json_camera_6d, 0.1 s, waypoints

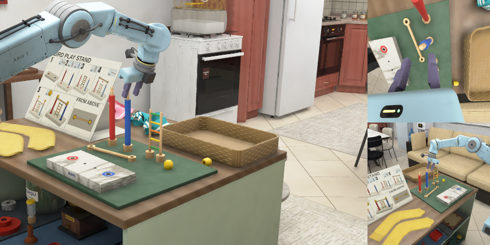R -153 -96 1583, -34 79 51, 66 -19 72, 36. Camera 1311, 3 -96 -27
{"arm": {"position": [-0.153, -0.096, 1.583], "rotation": [-0.668, -0.584, 0.461, 0.663, -0.186, 0.725], "gripper": 0.036}}

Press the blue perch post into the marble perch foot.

{"arm": {"position": [-0.153, -0.098, 1.589], "rotation": [-0.658, -0.592, 0.466, 0.673, -0.183, 0.717], "gripper": 0.036}}
